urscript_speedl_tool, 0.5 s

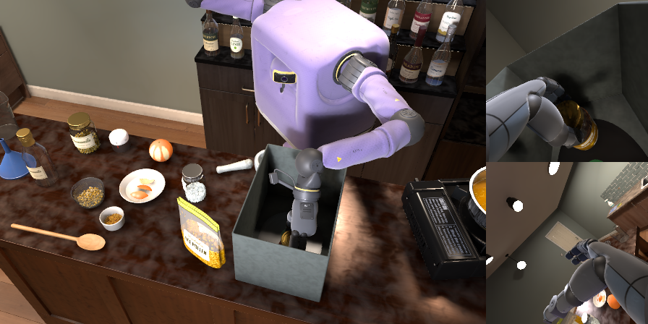R -114 478 1299, 12 -10 -99, -99 5 -13, 83, tips 17 -11 104, 26 92 107, 7 92 107. L 95 881 596, -20 98 -1, -7 0 100, 51, tips 17 -7 106, 26 -74 107, 7 -74 107. Camera 988, -2 71 70, 100 3 0

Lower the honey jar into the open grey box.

speedl(in_tool([0.000, 0.000, -0.001, 0.00, 0.00, 0.00]), a=5) # right
rq_move(0) # right
set_thumb([0.000, 0.000, 0.000]) # right
set_index([0.000, 0.000, 0.000]) # right
set_middle([0.000, 0.000, 0.000]) # right
speedl(in_tool([-0.003, 0.001, 0.016, 0.00, 0.00, 0.00]), a=5) # left
rq_move(142) # left
set_thumb([0.000, 0.000, 0.000]) # left
set_index([0.000, 0.000, 0.000]) # left
set_middle([0.000, 0.000, 0.000]) # left
